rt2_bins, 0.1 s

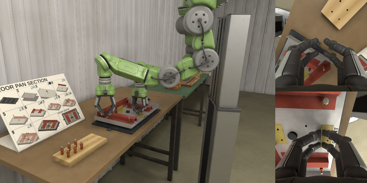R 345 -22 904, -2 1 -100, -96 29 2, 0, tips 19 -5 146, 18 8 146, -18 6 146, -18 -7 146. L 489 202 971, 0 0 -100, 97 26 0, 11, tips 19 13 146, 18 -14 146, -18 -14 146, -18 14 146. Base. Camera 212 1151 1352, 12 -96 -27, -99 -13 2

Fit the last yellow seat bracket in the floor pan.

0 128 128 128 128 128 128 255 128 127 128 128 129 128 128 128 128 128 128 128 128 128 128 128 128 128 232 128 128 128 128 128 128 128 128 128 128 128 128 128 128 128
